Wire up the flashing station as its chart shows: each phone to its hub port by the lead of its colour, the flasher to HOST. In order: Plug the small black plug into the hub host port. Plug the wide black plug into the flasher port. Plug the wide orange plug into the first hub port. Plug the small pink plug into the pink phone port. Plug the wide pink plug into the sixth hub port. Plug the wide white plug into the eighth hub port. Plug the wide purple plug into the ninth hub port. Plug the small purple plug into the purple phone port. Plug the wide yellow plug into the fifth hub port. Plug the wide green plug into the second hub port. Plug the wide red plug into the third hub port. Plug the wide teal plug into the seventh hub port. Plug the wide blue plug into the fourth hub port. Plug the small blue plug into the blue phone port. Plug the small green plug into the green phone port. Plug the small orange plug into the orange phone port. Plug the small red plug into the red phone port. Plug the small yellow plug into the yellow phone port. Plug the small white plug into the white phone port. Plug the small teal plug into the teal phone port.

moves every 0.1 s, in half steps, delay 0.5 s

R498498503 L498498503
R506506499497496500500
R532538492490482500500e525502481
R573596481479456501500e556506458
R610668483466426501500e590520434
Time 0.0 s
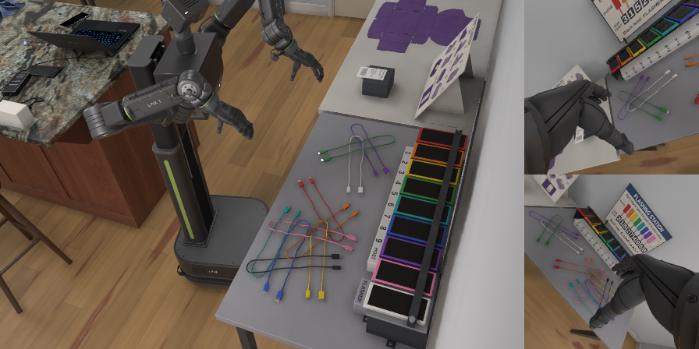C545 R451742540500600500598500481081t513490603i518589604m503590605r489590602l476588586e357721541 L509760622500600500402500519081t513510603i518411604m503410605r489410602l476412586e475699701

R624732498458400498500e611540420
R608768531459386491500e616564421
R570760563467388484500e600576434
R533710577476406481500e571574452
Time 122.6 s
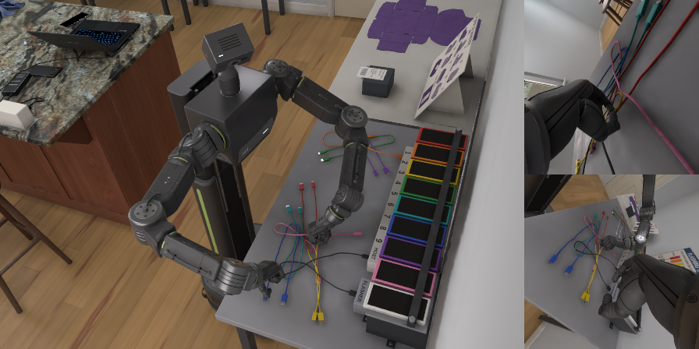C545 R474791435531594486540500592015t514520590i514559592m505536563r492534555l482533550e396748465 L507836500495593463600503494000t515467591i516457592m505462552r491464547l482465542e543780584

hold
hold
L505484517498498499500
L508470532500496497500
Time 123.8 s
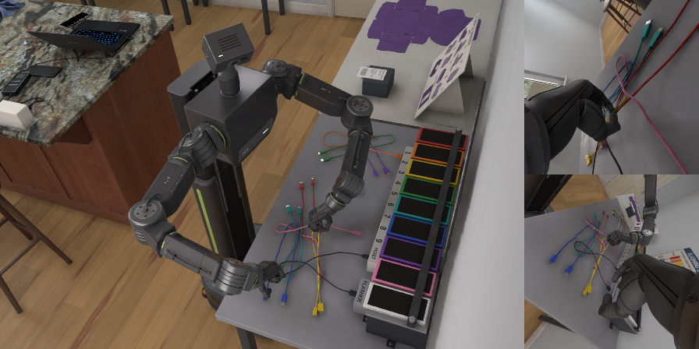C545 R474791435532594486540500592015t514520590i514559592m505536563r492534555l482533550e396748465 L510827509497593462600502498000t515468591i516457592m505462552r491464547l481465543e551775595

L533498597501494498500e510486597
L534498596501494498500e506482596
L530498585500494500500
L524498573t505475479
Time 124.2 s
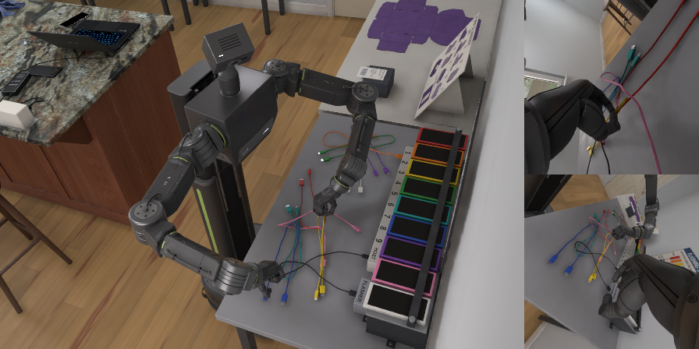C545 R474791435532594486540500592015t514520590i514559592m505536563r492534555l482533550e396748465 L515826524500593462600501502000t515467591i516457592m505462552r491464547l482465543e556773612

L516498548
L507500526503498500500
L503500510t504478483i505521481r500500499
Lt503482487i504517486m500499499r500499499l500499499
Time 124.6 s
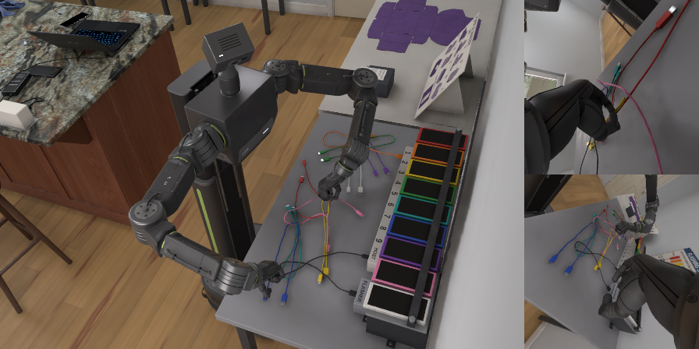C545 R474791435532594486540500592015t514520590i514559592m505536563r492534555l482533550e396748465 L521825540502592462600500506000t514467591i516457592m505462552r491464547l482465543e557770628

L499498502500500500500t502486491i503514490
Li503513490
hold
Lm500501501r500501500l500501501
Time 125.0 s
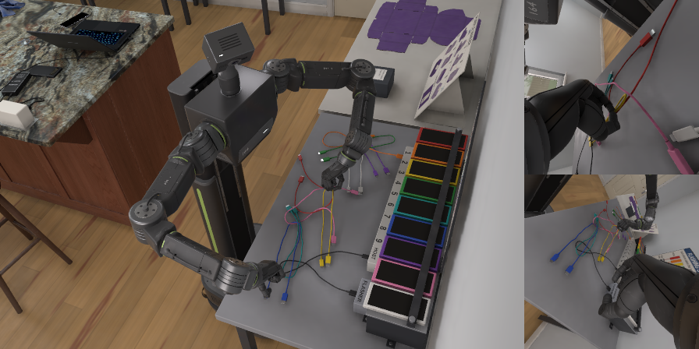C545 R474791435531594486540500592015t514520590i514559592m505536563r492534555l482533550e396748465 L524825547503593462600500508000t514467591i516457592m505462552r491464547l482465543e557770634

hold
hold
hold
L503514502
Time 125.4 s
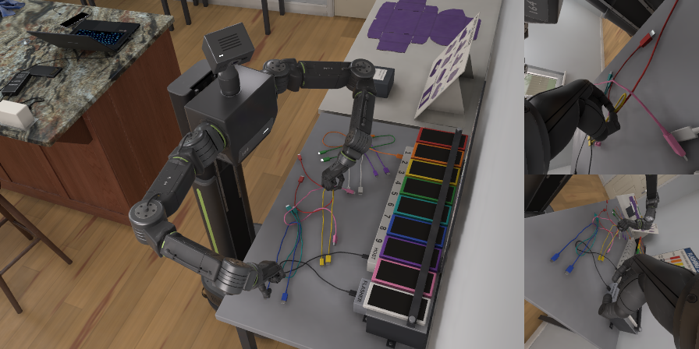C545 R474791435531594486540500592015t514520590i514559592m505536563r492534555l482533550e396748465 L524825547503593463600500508000t514467591i516457592m505461552r492463546l482464542e557770634

L507530501
L513544500
L514550498
L513550500
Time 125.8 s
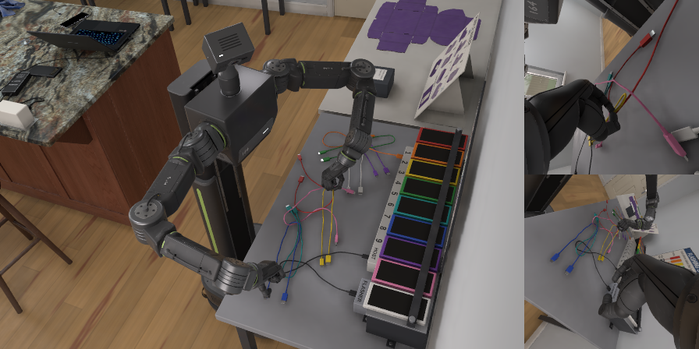C545 R474791435531594486540500592015t514520590i514559592m505536563r492534555l482533550e396748465 L524825547503593463600500508000t514467591i516457592m505462552r492464546l481465543e557770634

L510546500
L506532502
hold
hold
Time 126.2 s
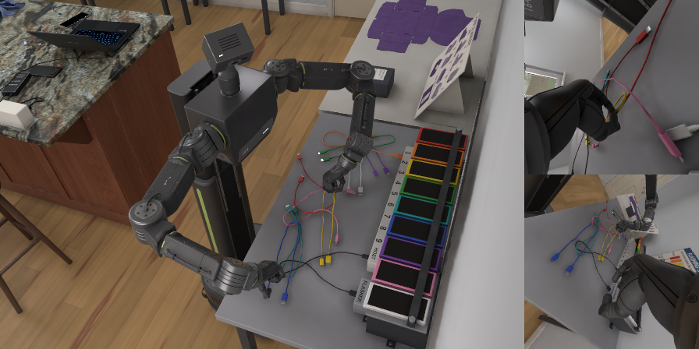C545 R474791435531594486540500592015t514520590i514559592m505536563r492534555l482533550e396748465 L525830547503593463600500508000t514467591i516457592m505462552r492464546l481465543e556773633

L500500503
hold
hold
hold
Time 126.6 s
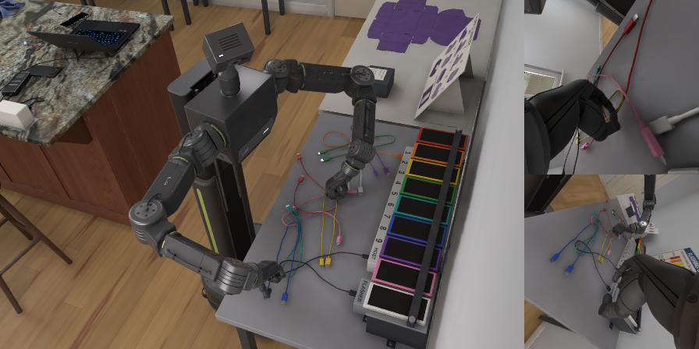C545 R474791435531594486540500592015t514520590i514559592m505536563r492534555l482533550e396748465 L527837546503593463600500508000t514467591i516457592m505462552r492464546l481465543e556776632

Lt501491494i502508493m500500502r500500501l501500501
Lt500504500i499493499m500501506r500501503l501501503
Lt499516500i498480499m500502506r500501505l501502506
Lt499520501i497478500m500501507r500502507l500501504
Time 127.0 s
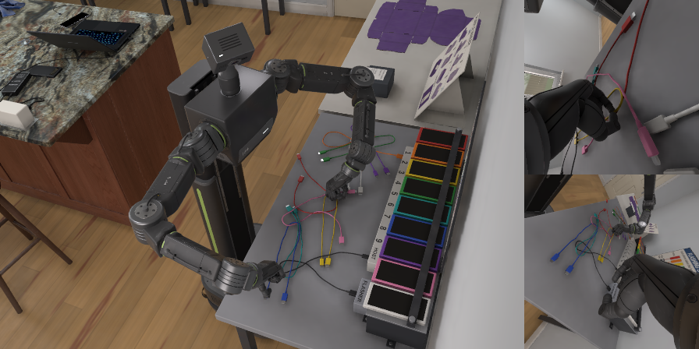C545 R474791435531594486540500592015t514520590i514559592m505536563r492534555l482533550e396748465 L527838546503593463600500508000t514467591i516457592m505462552r492464546l481465543e556776632

Li498483500m500500504
Li499493500m500499503r500501504l500500501
Lt500502499m500499502l500500501
hold
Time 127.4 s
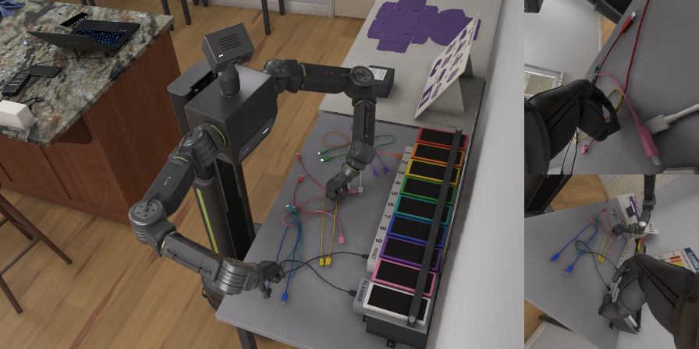C545 R474791435531594486540500592015t514520590i514559592m505536563r492534555l482533550e396748465 L527838546503593463600500508000t514468590i516454591m505463556r492465548l482466544e556776632

Ll500500501
hold
hold
Ll501500501
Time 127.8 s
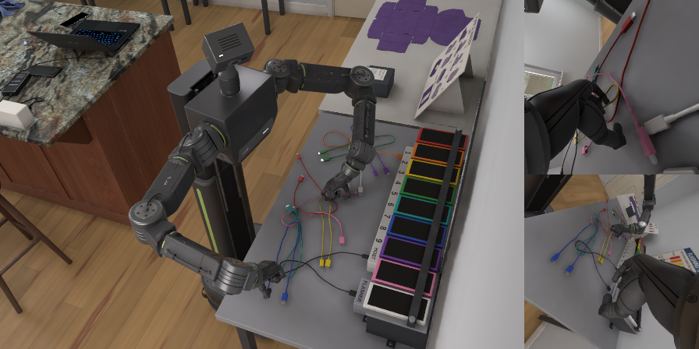C545 R474791435531594486540500592015t514520590i514559592m505536563r492534555l482533550e396748465 L527838546503593463600500508025t513487591i513434591m505464561r492466555l482467548e556776632

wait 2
L499496502
L499492502
L500488503
L500486503
L497472498e505484494
L493452489e507478488
L491436483e510470485
